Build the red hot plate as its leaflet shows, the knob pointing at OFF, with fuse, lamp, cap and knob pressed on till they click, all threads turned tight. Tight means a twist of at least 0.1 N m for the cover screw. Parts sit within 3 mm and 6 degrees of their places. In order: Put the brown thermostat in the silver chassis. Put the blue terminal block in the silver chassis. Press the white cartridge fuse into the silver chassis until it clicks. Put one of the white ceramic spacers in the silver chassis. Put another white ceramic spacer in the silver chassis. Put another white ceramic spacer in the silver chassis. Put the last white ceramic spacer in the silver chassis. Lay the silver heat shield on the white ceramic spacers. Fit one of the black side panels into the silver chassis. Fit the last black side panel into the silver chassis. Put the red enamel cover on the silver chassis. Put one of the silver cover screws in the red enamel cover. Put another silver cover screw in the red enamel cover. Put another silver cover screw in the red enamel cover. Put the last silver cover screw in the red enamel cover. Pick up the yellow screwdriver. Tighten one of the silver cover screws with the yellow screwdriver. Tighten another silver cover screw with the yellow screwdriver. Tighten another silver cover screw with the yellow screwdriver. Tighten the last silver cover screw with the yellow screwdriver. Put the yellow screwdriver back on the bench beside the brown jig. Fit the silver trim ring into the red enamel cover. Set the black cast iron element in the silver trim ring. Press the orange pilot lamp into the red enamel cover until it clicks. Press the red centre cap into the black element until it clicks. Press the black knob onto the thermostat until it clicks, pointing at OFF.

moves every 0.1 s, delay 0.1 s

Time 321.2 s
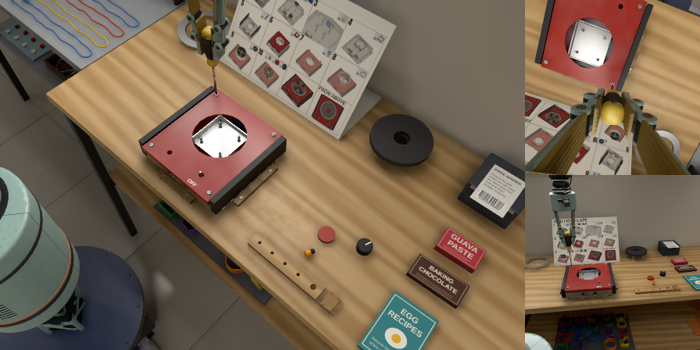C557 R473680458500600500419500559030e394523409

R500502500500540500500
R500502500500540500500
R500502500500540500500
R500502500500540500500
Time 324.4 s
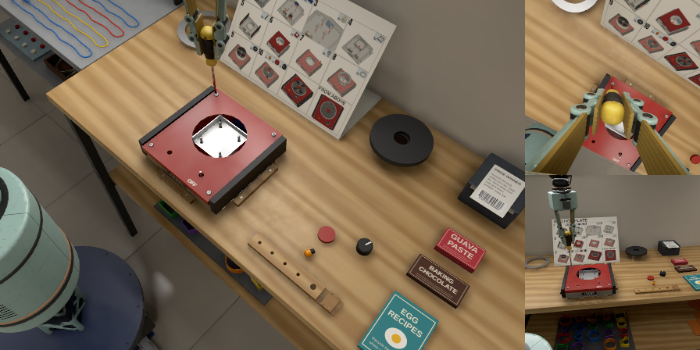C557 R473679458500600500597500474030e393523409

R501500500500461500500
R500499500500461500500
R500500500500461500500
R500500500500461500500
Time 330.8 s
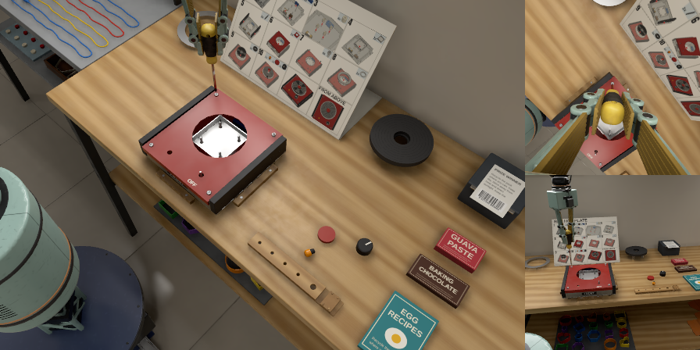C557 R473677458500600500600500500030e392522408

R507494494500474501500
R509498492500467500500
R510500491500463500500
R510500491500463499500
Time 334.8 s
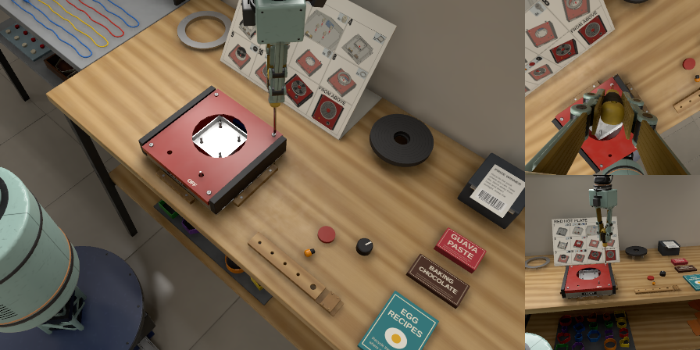C557 R509678425501600500508500400030e413529397

R500503500
R500503500
R500503500500503501500
R500502500500509500500
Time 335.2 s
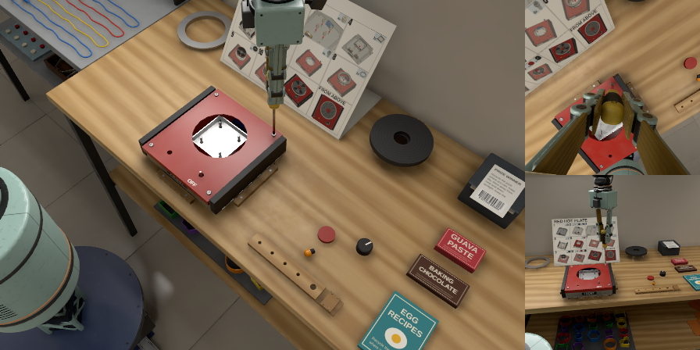C557 R509679425500600500508500400030e414529398

R500503500500522500500
R500503500500534500500
R500503500500539500500
R500503500500540500500
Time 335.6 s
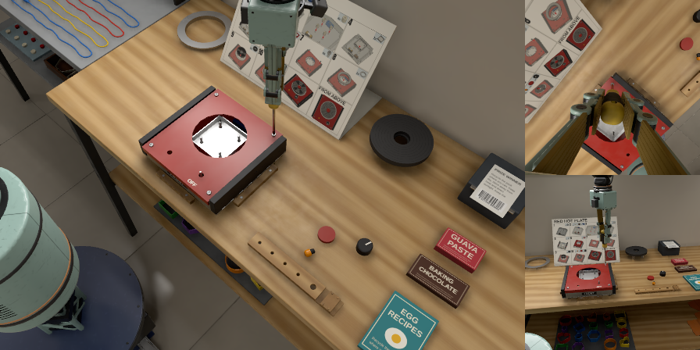C557 R509679425500600500476500403030e414529398

R500503500500541500500
R500503500500540500500
R500503500500540500500
R500503500500540500500
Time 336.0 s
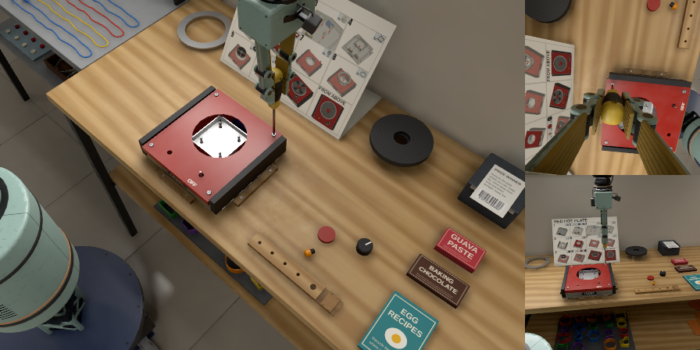C557 R509679425500600500424500435030e414529398

R501502500500540501500
R500502500500540501500
R500502500500540500500
R500502500499540500500
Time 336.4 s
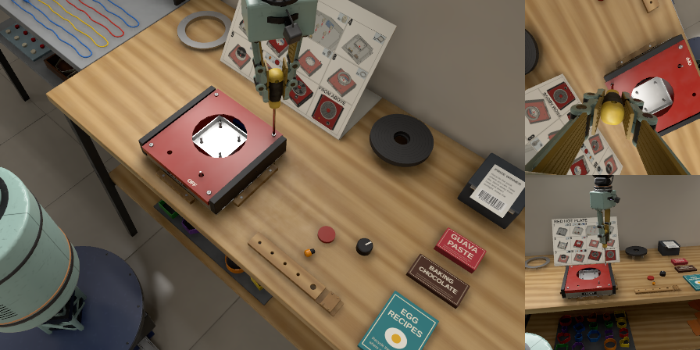C557 R509679425500600500400500490030e414530398

R500502500499540500500
R500502500500541500500
R500502500500541500500
R501502500500540500500
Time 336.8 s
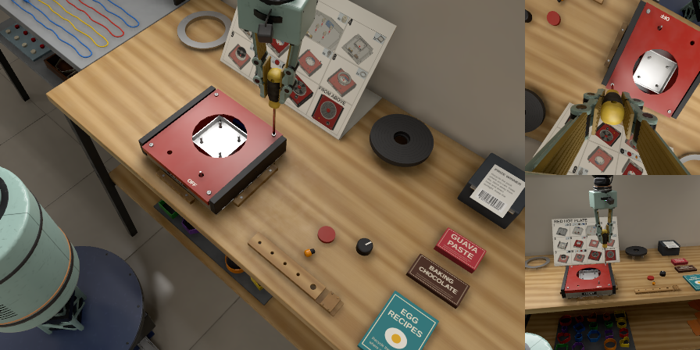C557 R509679425500600500413500549030e414529398

R501502500500540500500
R500502500500540500500
R500502500500540500500
R500502500500540500500
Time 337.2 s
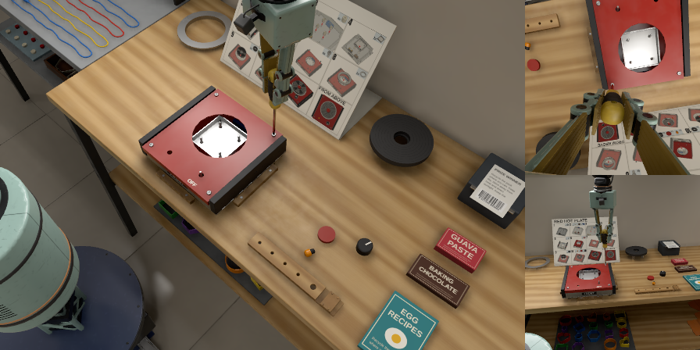C557 R509679425500600500457500590030e414530398

R500502499500540499500
R500502500500540500500
R500502500500540500500
R500502500500540500500
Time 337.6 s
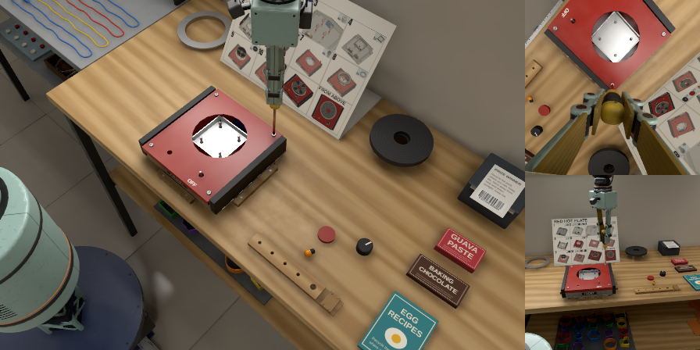C557 R509679425500600500518500598030e414530398

R500502500500540500500
R501502500500540500500
R500502500500540500500
R500502499500540500500
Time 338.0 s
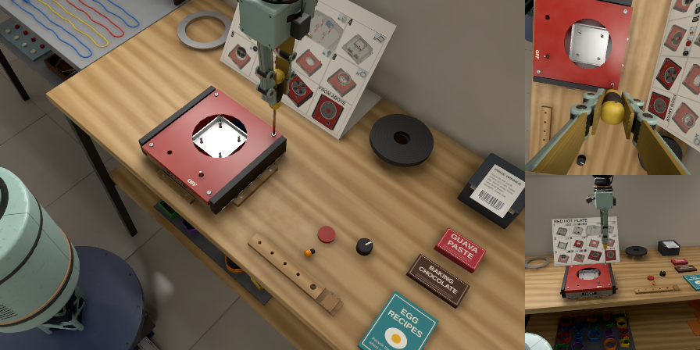C557 R509679425500600500571500570030e414530398

R500502499500540500500
R500502500500541500500
R499502500500540500500
R500502500500539500500
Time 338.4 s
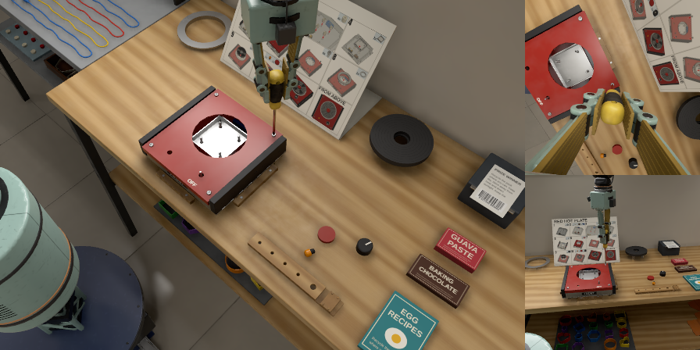C557 R509679425500600500599500516030e414530398

R500502500500540500500
R500502500500541500500
R500502500500540500500
R499502499500540500500
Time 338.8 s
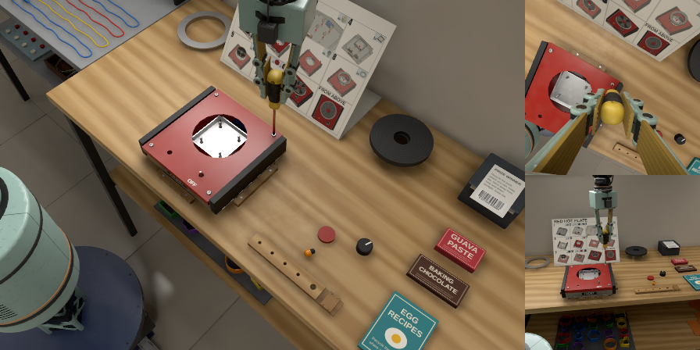C557 R509679425500600500593500463030e414530398

R500502500500540500500
R500502500500535500500
R500502500500520500500
R500502500500506500500
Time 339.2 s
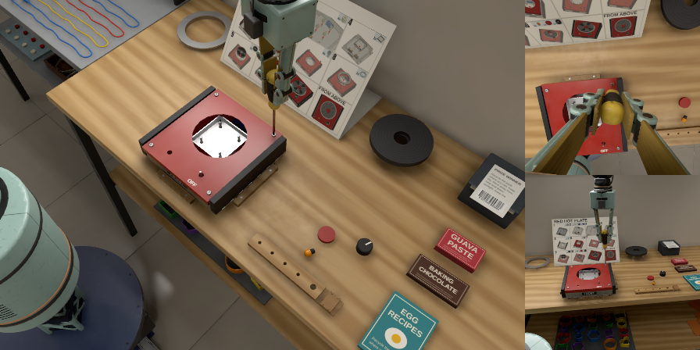C557 R509679425500600500551500414030e414530398

hold
hold
R500498500
R500496500500497500500
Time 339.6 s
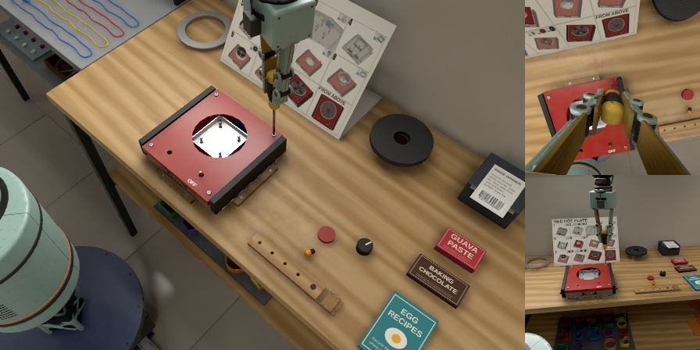C557 R509679425500600500546500411030e414530398

R500496500500483500500
R500498500500468500500
R500499500500461500500
R500500500500461500500
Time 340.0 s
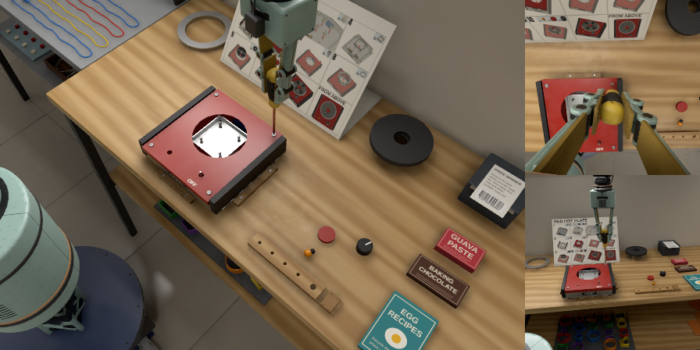C557 R509678425500600500562500421030e414529398

R500500500500461500500
R500500500500461500500
R500499500500462500500
R500500500500462500500
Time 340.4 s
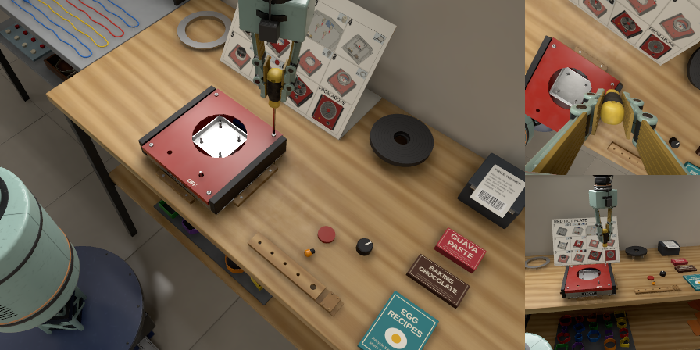C557 R509678425500600500598500478030e414529398

R500500500500461500500
R500500500500460500500
R500500500500461500500
R500500500500461500500
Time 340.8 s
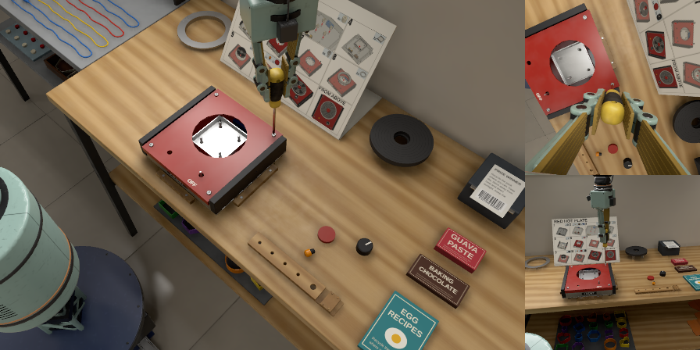C557 R509678425500600500593500537030e414529398

R500500500500461500500
R500499500500461500500
R500499500500461500500
R500500500500461500500
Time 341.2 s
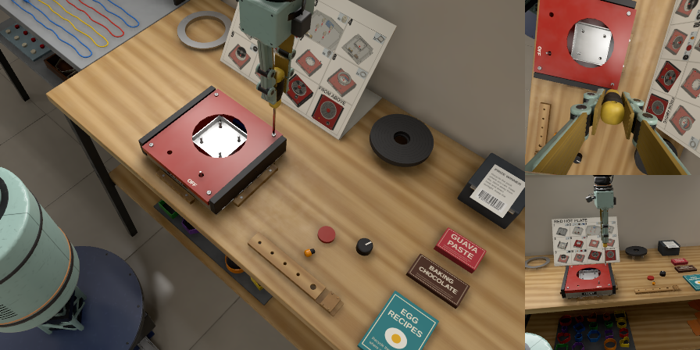C557 R509678425500600500555500583030e414529398

R500500500500461500500
R500500500500461500500
R500500500500461500500
R500500500500461500500
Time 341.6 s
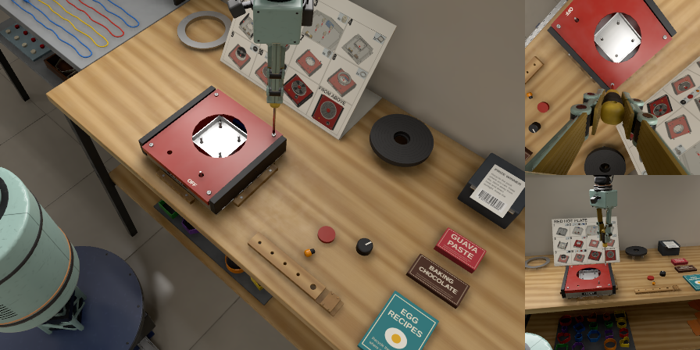C557 R509678425500600500505500600030e414529398

R500500500500461500500
R500499500500460499500
R500500500500461499500
R499500500500461500500
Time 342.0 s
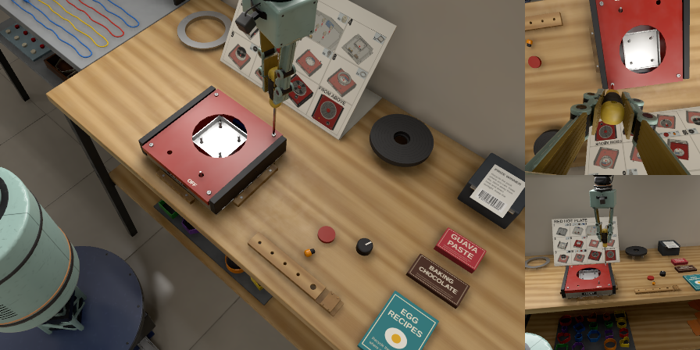C557 R509678425500600500441500581030e414529398

R500500501500460500500
R500499500500461500500
R500499500500461500500
R500500500500461500500
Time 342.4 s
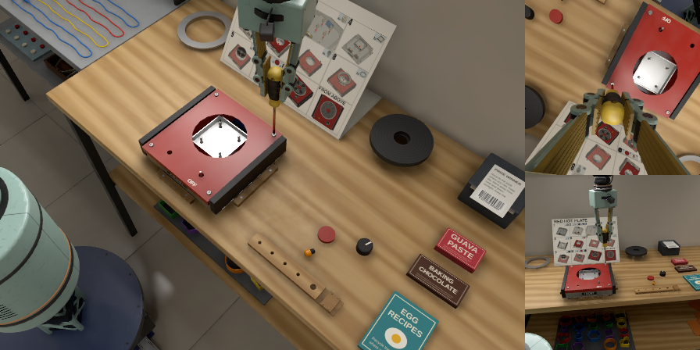C557 R509678425500600500405500532030e413529398

R499500500500461500500
R499500500500461500500
R500500500500461500500
R500501499500465500500
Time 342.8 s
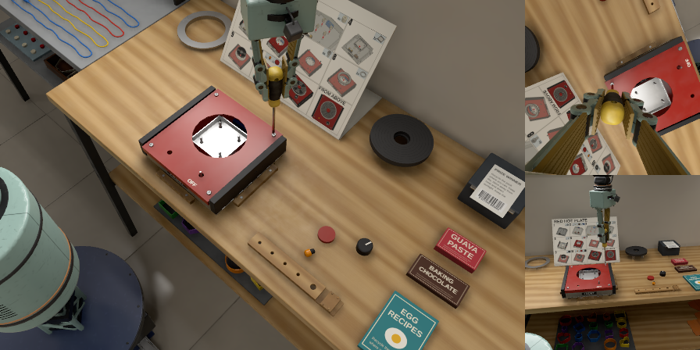C557 R508678425500600500404500473030e413529398

R500503499500479500500
R500505500500497500500
R500504501500518500500
R500502500500533500500
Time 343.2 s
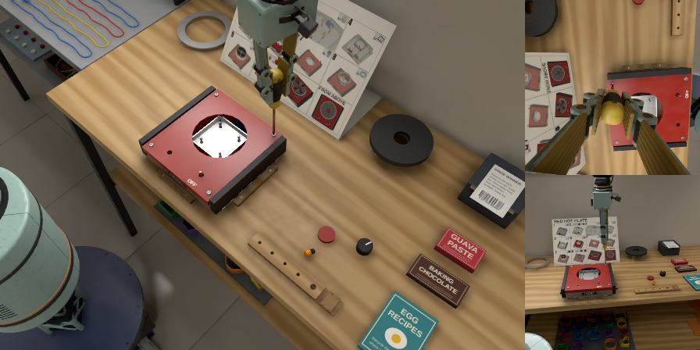C557 R509679425500600500418500443030e414530398

R500502500500539500500
R500502500500540501500
R500502500500540500500
R500502500500540500500
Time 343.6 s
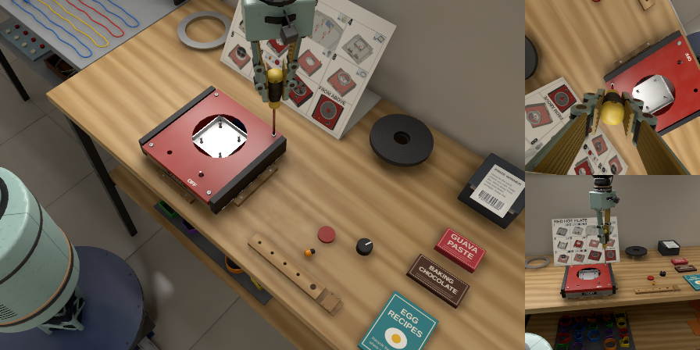C557 R509679425500600500401500488030e414529398

R500502500500540500500
R501502500500540501500
R501502500500539501500
R500502500500540500500
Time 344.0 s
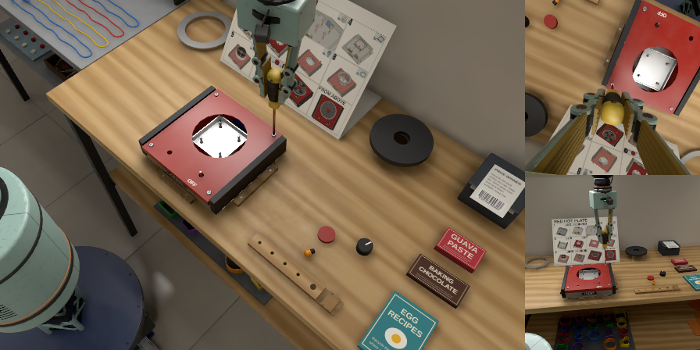C557 R509679425501600500412500547030e414530398

R500502500500540500500
R500502500500540500500
R501502500500540501500
R500502500500540500500
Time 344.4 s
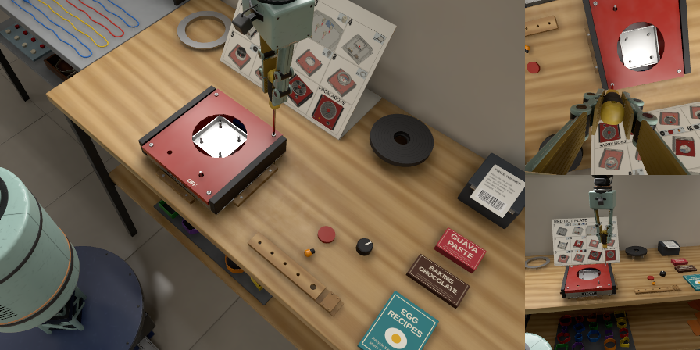C557 R509679425500600500461500592030e414530398

R500502500500540500500
R500502500500540500500
R501502500500540500500
R500502500500540500500
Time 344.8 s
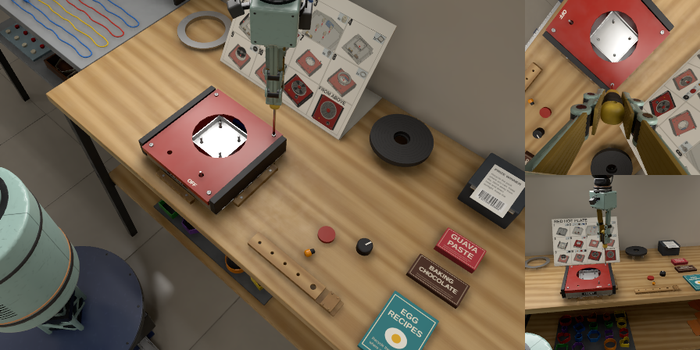C557 R509679425500600500520500598030e414530398

R500502500500540500500
R500502499500540500500
R500502499500540500500
R500502500500540500500
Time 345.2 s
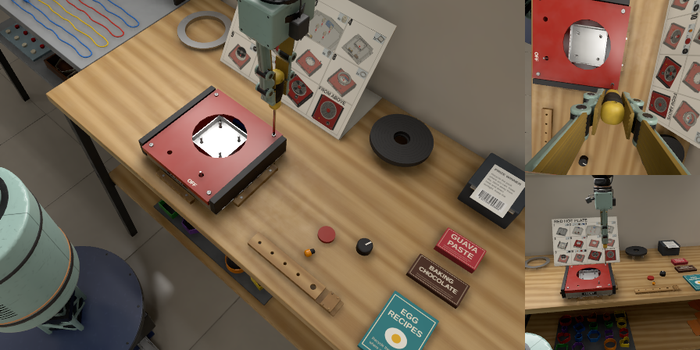C557 R509679425500600500573500569030e414530398

R500502500500540500500
R500502500500540500500
R500502499500540501500
R500502500500540501500
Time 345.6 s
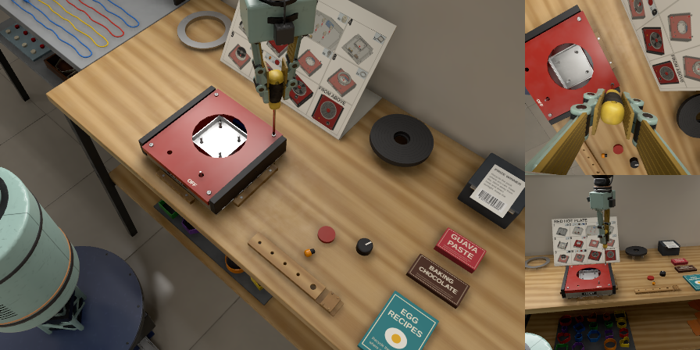C557 R509680425501600500599499515030e414529398

R500502500500540500500
R500502500500540500500
R500502500500540500500
R500502500500540501500
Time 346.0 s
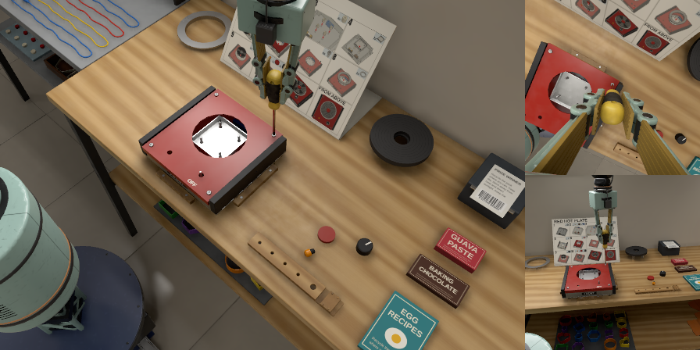C557 R509680425500600500590500456030e414530398

R500502500500540500500
R500502500500535500500
R500502500500520500500
hold
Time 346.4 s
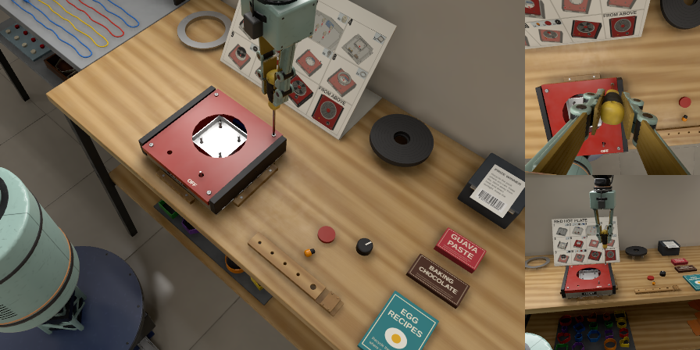C557 R509680425500600500551500414030e414530398

hold
R500498500
R500496500500498500500
R500496500500484500500
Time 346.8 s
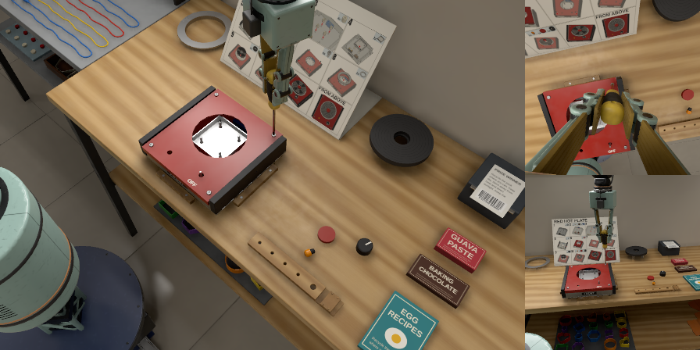C557 R509679425500600500547500412030e414530398

R500498500500468500500
R500499500500461500500
R500499500500461500500
R501500500500461500500
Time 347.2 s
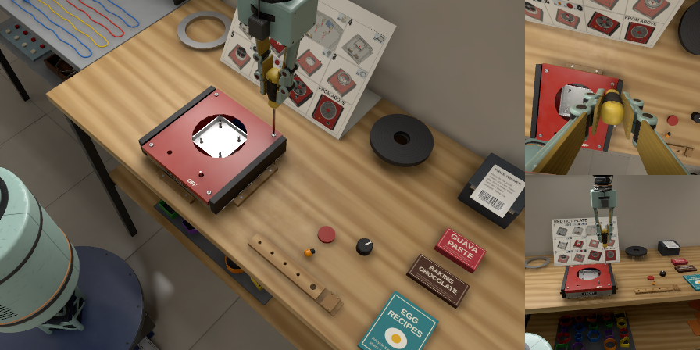C557 R509678425500600500582500443030e413529398

R501500500500461500500
R500500500500461500500
R500500500500461500500
R500500500500461500500
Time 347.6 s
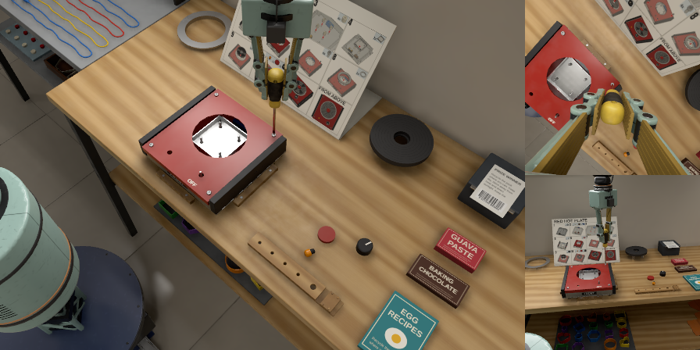C557 R509678425500600500600500500030e414529398

R500500500500461500500
R500500500500461500500
R500500500499461500500
R500500500499461500500
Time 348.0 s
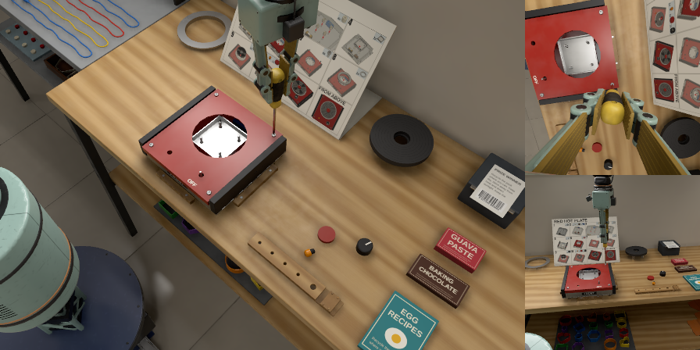C557 R509678425500600500586500551030e414529398

R500499500500461500500
R500499500500461500500
R500500500500461500500
R500500501500461500500
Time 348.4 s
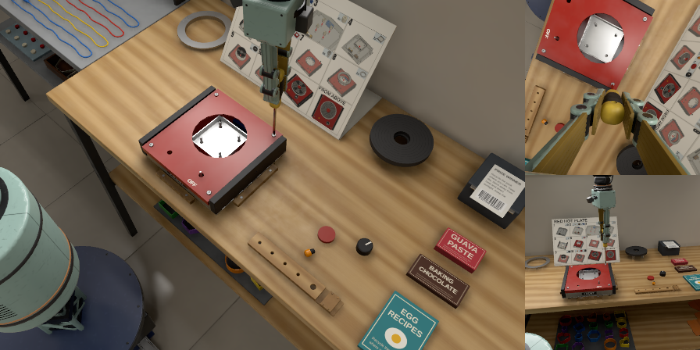C557 R509678425500600500535500594030e414529398

R500500500500461500500
R499500500500461500500
R499500500500461500500
R500499500500460500500
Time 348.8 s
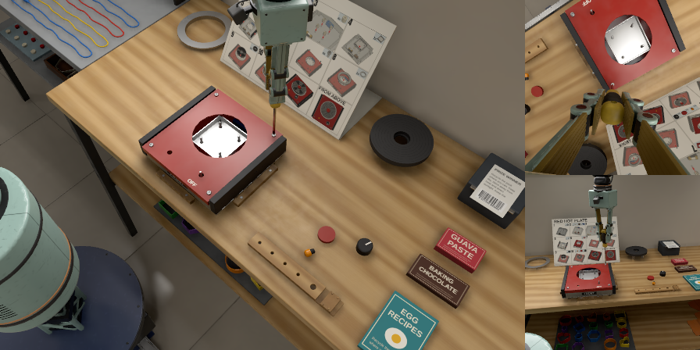C557 R509678425500600500483500599030e414529398

R500499500500460500500
R500500500500461500500
R500500500500461500500
R500500500500461500500
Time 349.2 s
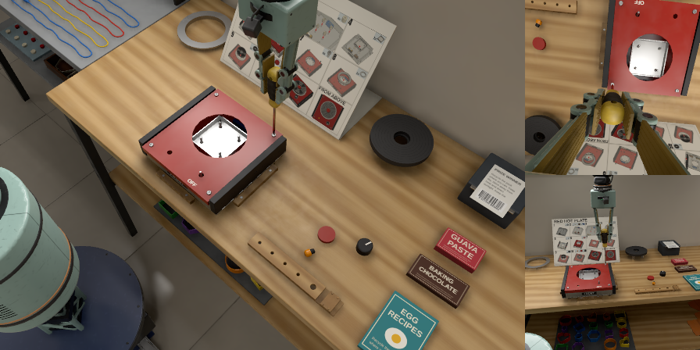C557 R509678425500600500429500571030e413529398

R500500500500461500500
R500500500500461500500
R500500500500461500500
R500500500500461500500
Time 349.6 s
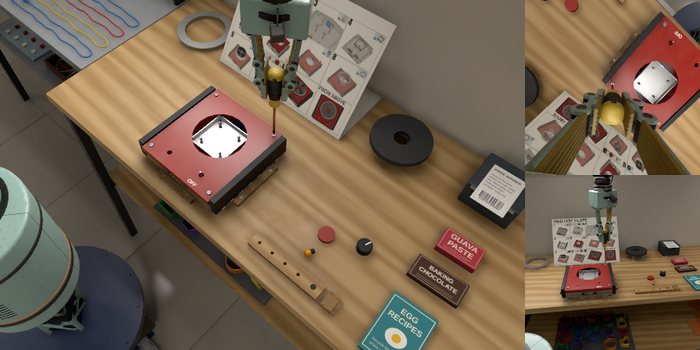C557 R509678425500600500402500517030e414529398

R500500500500461500500
R499499500500461500500
R499500499500465500500
R500503499500480500500
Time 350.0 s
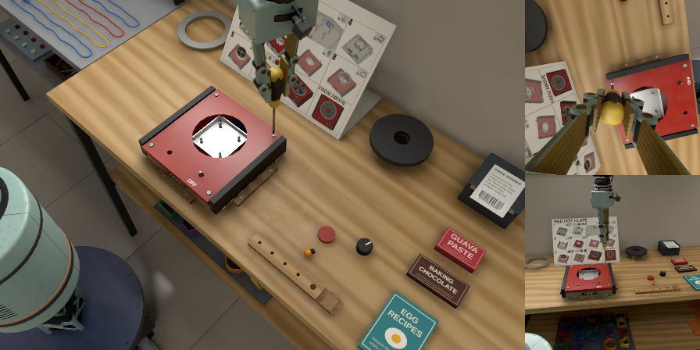C557 R509678425500600500412500452030e414529398

R500506500500497500500
R500504501500518500500
R500502500500533500500
R500502500500539500500
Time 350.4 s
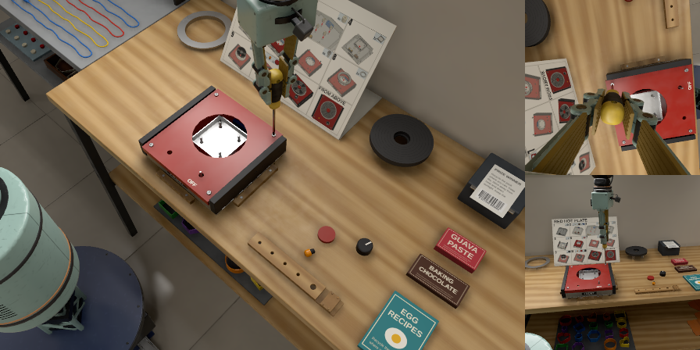C557 R508680425500600500409500459030e414530398

R500502500500540500500
R500502500500539500500
R501502500500540501500
R501502500500540501500
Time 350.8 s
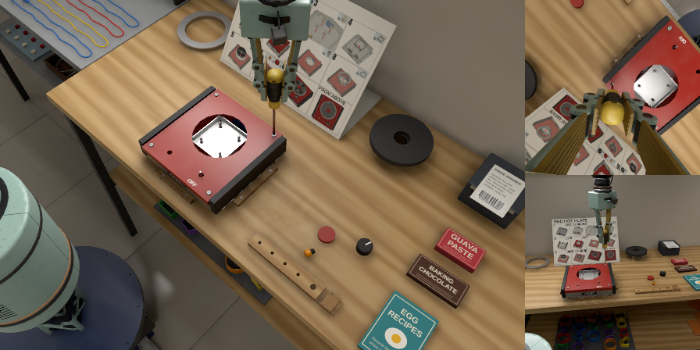C557 R508680425501600500401501510030e414529398

R500502500500540500500
R500502500500540500500
R500502500500540500500
R501502500500540500500
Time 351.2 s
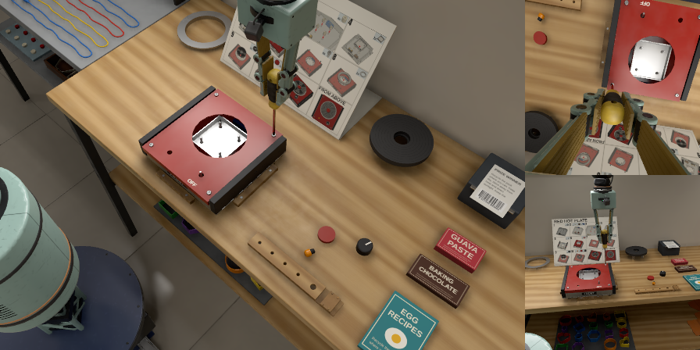C557 R509680425500600500425500566030e414530398

R500502500500540500500
R500502500500539500500
R500502500500539500500
R500502500500540500500
